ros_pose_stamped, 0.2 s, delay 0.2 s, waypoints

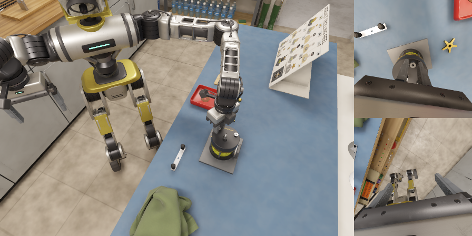R 344 -211 309, 0 0 -100, 0 -100 0, 110. L 483 328 122, 0 0 -100, -27 96 0, 22. Base. Camera 862 25 793, -57 21 -79, 36 93 -2
right_pose: {position: {x: 0.3437, y: -0.2111, z: 0.3089}, orientation: {x: -1.000, y: 0.000, z: 0.000, w: 0.000}}
right_gripper: {position: 0.1100}
left_pose: {position: {x: 0.4834, y: 0.3284, z: 0.1219}, orientation: {x: 0.139, y: -0.990, z: 0.001, w: 0.002}}
left_gripper: {position: 0.0221}
base: {forward: 0.0000, left: 0.0000, turn_left: 0.000}

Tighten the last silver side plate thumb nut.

right_pose: {position: {x: 0.3440, y: -0.2111, z: 0.3091}, orientation: {x: -1.000, y: 0.000, z: 0.000, w: 0.000}}
left_pose: {position: {x: 0.4828, y: 0.3287, z: 0.1225}, orientation: {x: 0.560, y: -0.828, z: 0.002, w: 0.001}}
base: {forward: 0.0001, left: 0.0000, turn_left: 0.000}
